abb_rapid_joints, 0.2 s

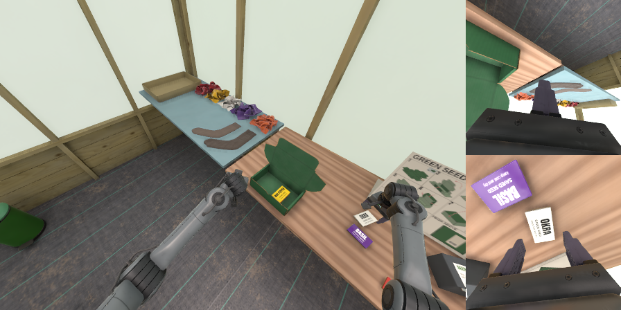R joints 38 27 18 49 -10 -84 49, 581 -621 78, 8 -20 -98, 93 37 0, 72. L joints 40 4 -43 77 -9 -73 39, 679 12 160, 65 -1 -76, 18 97 14, 0. Torso joints 448. Base. Camera 239 5 801, 68 4 -74, 6 -100 0
T_ROB_R: MoveAbsJ [37.9,26.7,17.8,48.9,-10.3,-83.6,49.0], vmax, fine, tool0;
T_ROB_R: g_MoveTo 71.9;
T_ROB_L: MoveAbsJ [39.5,4.1,-43.1,77.0,-8.8,-72.6,38.7], vmax, fine, tool0;
T_ROB_L: g_MoveTo 0.0;
Set_torso [448.1];
Set_base [0.0,0.0,0.0];

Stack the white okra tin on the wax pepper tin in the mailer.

T_ROB_R: MoveAbsJ [38.6,26.9,16.4,43.2,-9.2,-78.5,48.6], vmax, fine, tool0;
Set_base [0.0,0.1,0.0];
